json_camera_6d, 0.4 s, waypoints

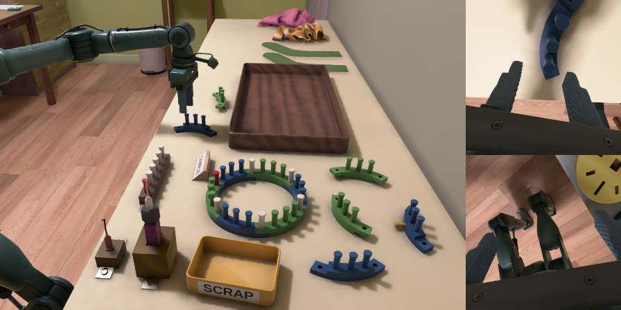R -495 94 479, 1 86 52, -46 46 -76, 110. L -140 -150 1166, 0 86 51, -24 49 -84, 47. Base. Camera 554, 0 -86 -52
{"right": {"position": [-0.495, 0.094, 0.479], "rotation": [0.885, 0.236, -0.401, -0.465, 0.459, -0.757], "gripper": 0.110}, "left": {"position": [-0.140, -0.150, 1.166], "rotation": [0.971, 0.124, -0.203, -0.238, 0.492, -0.837], "gripper": 0.047}, "base": [0.000, 0.000, 0.000]}

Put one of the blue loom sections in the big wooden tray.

{"right": {"position": [-0.495, 0.094, 0.479], "rotation": [0.885, 0.236, -0.401, -0.465, 0.459, -0.757], "gripper": 0.110}, "left": {"position": [-0.114, -0.104, 1.181], "rotation": [0.969, 0.122, -0.214, -0.246, 0.500, -0.830], "gripper": 0.041}, "base": [0.000, 0.000, 0.000]}
